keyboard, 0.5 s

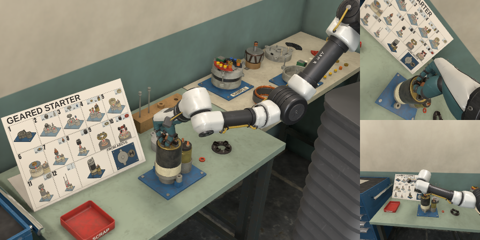R -4 930 1275, 0 100 8, -76 -5 65, 3, tips 16 32 124, 16 56 126, 7 43 68, -10 41 60, -22 40 55. Base. Camera 1107, 3 56 83, 100 -5 0

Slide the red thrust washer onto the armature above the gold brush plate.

> r1 k1 z6 thumb 0 0 1 index 0 4 0 middle 0 -1 3 ring 0 0 3 little 0 0 2
